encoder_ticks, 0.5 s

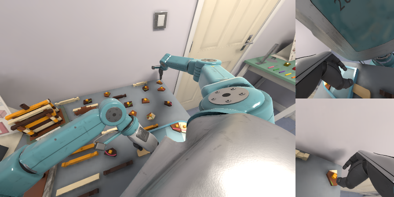R joints 60 70 -63 57 55 -49 52, 506 -687 65, 0 0 -100, 60 -80 0, 18, tips 15 24 124, 15 71 125, 6 43 74. L joints 78 -12 -87 93 102 -77 -58, 206 -150 132, 0 -1 -100, 93 37 0, 19, tips 15 -24 125, 15 -71 126, 6 -44 74. Torso joints 296. Base. Head -50 46. Camera 124 -61 552, 45 -53 -72, -77 -64 0
2731,2844,1337,2700,2674,1488,2638,18,15,24,124,15,71,125,6,43,74,2936,1916,1060,3102,3206,1176,1393,19,15,-24,125,15,-71,126,6,-44,74,296,0,0,2048,1480,2574

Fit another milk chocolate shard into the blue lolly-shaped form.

2715,2797,1334,2647,2650,1506,2665,10,15,29,124,15,63,125,6,43,74,2936,1916,1060,3103,3205,1176,1394,18,15,-23,125,15,-70,126,6,-44,74,296,0,0,2048,1480,2574
